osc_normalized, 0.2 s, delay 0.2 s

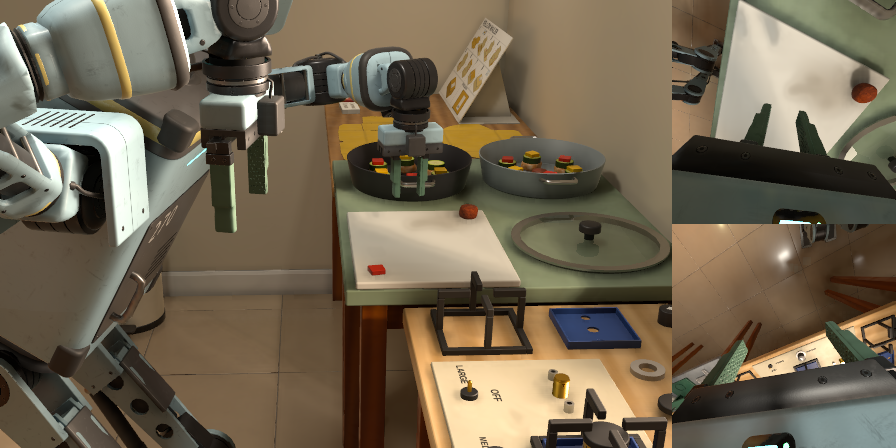R 339 -365 311, 0 0 -100, 0 100 0, 110. L 444 326 96, 0 1 -100, 92 39 0, 36. Base. Camera 606 -1213 629, -18 91 -36, 98 19 0

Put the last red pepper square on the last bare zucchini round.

[0.000, 0.000, 0.000, 0.000, 0.000, 0.000, -1.00, -0.038, -0.289, -0.015, -0.004, -0.013, 0.036, 0.34, 0.000, 0.000, 0.000]
